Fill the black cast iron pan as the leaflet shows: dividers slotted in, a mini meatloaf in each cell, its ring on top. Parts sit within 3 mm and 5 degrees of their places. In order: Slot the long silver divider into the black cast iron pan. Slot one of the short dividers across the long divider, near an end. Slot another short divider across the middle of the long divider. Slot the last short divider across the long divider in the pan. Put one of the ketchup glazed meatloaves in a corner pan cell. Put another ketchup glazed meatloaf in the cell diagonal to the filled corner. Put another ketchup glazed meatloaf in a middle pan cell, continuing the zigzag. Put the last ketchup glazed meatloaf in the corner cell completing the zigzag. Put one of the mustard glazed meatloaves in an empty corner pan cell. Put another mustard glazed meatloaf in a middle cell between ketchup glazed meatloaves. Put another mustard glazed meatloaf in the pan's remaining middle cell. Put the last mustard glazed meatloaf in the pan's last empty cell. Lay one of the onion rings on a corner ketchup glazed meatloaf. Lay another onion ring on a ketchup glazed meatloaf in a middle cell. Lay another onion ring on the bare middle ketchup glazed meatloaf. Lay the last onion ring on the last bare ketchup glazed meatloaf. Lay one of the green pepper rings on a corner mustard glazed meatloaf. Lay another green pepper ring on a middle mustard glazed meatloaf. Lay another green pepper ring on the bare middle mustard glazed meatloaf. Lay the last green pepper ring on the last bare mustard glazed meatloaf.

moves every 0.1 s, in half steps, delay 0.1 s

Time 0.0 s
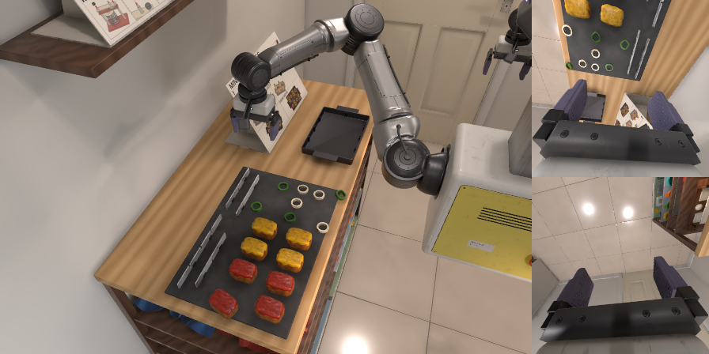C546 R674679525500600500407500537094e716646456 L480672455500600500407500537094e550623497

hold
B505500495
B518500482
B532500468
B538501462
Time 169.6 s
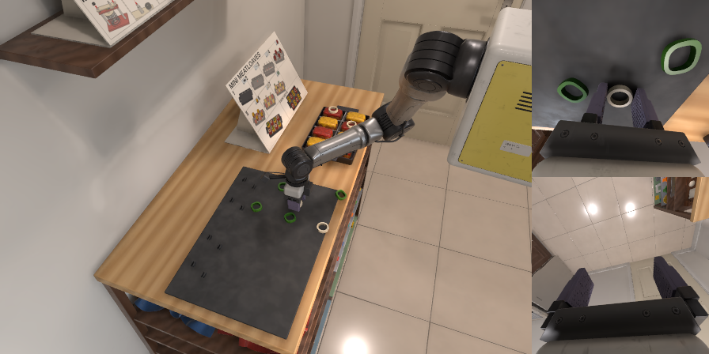C546 R694624533500600500412500547094e729591460 L508749456500600500539500592038e582692488

hold
hold
L500498500500500500494
hold
L500500500
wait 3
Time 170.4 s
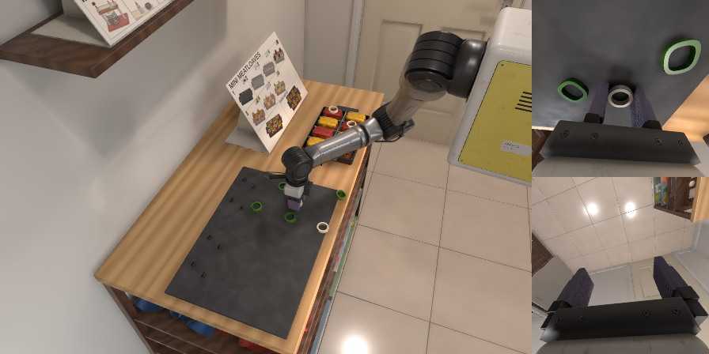C546 R694624533500600500412500547094e729591460 L508749456500600500539500592036e582692488

hold
L500486500
L500468502502500500500
L502452509
L506442518
L512444536
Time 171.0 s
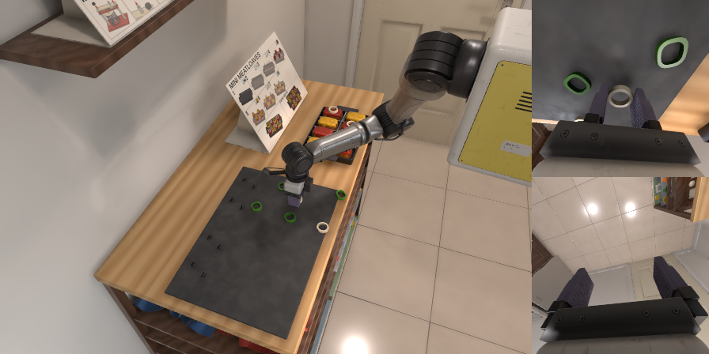C546 R694624533500600500412500547094e729591460 L508743457500600501539499592036e582691490

L518452554
L526464572
L530474588
L534484597
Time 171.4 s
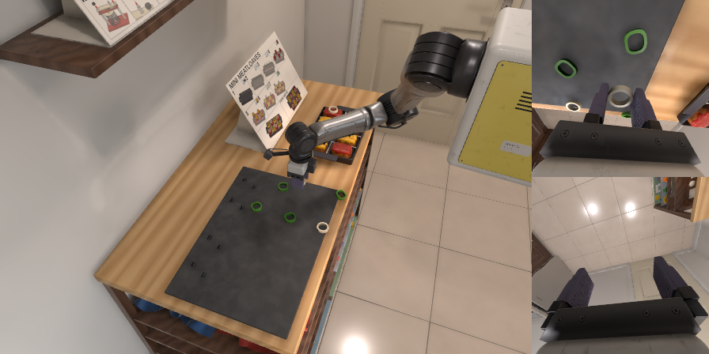C546 R694624533500600500412500547094e729591460 L511732468500600501539499592036e587685498

L535490599
L535494599
L534496599
L534494599
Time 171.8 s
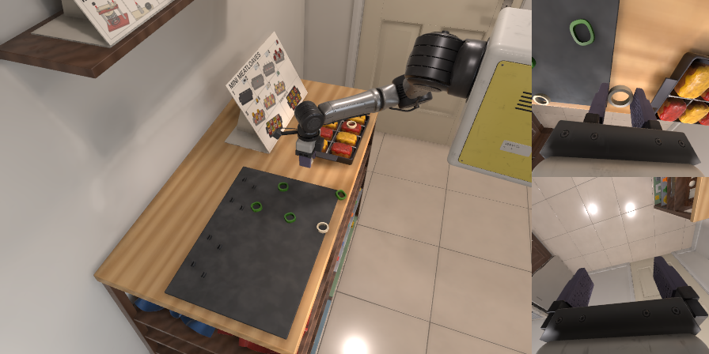C546 R694624533500600500412500547094e729591460 L519729488500600501539499592036e598675505

L535494599
L535494599
L535496599
L535498599
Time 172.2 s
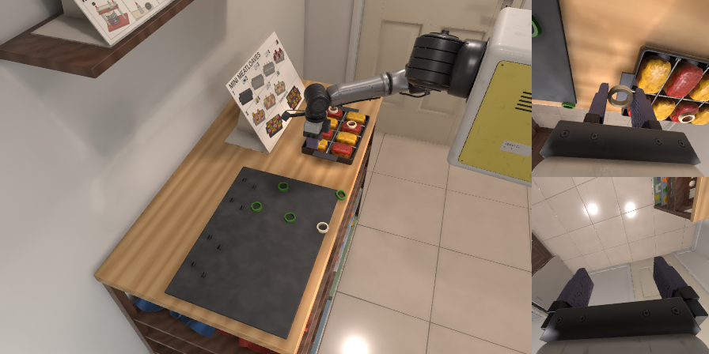C546 R694624533500600500412500547094e729591460 L526728510500600501539499592036e606666510

L534500599
L531506592
L528514581
L520522554
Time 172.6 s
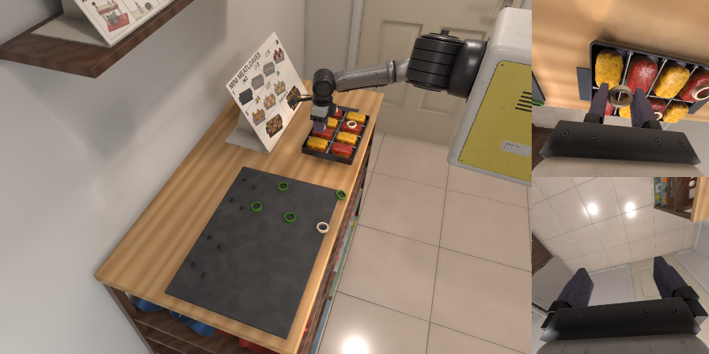C546 R694624533500600500412500547094e729591460 L534729530500600501539499592036e610660512

L510526527
L504524509
L501514502
L500506500
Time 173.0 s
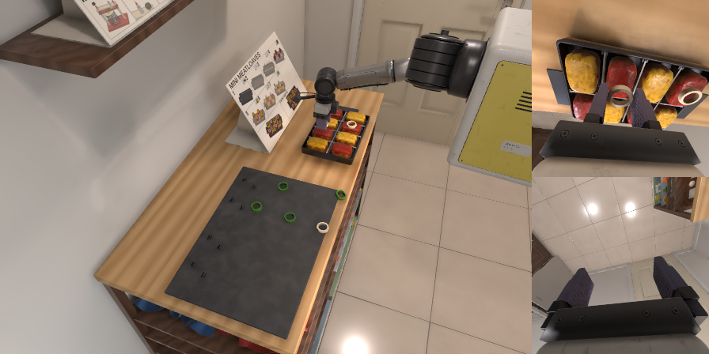C546 R694624533500600500412500547094e729591460 L537733538500600501539499592036e609660512

hold
hold
hold
L498512500
L500524500
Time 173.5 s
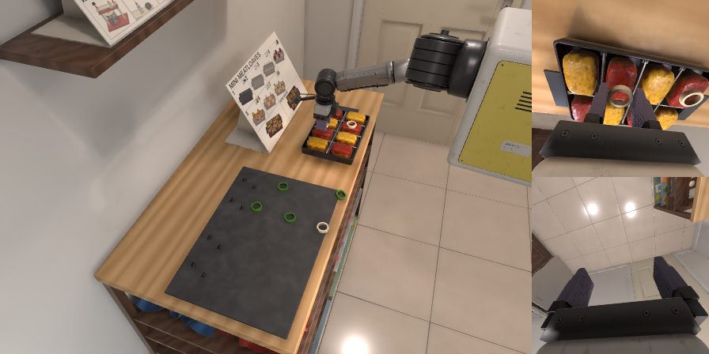C546 R694624533500600500412500547094e729591460 L537734538500600501539499592036e609661512

L500526498
L500520500500500500511
hold
L498504500
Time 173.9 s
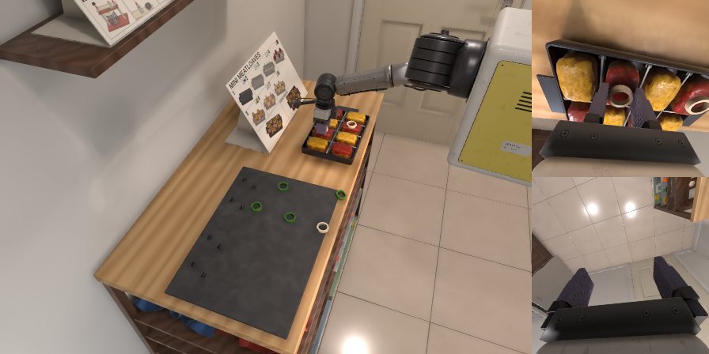C546 R694624533500600500412500547094e729591460 L537739538500600501539499592036e608663511

hold
hold
hold
L500484500
L500470498500500500509
